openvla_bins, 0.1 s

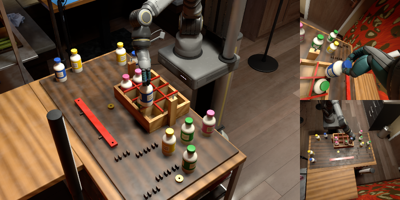R -15 -72 1152, -1 73 68, 5 68 -73, 21, tips 13 22 104, 20 56 105, 6 55 105. Base. Camera 977, 0 -73 -68

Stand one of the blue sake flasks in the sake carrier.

129 133 133 128 128 128 18 128 128 128 128 128 128 128 128 128 128 128 128
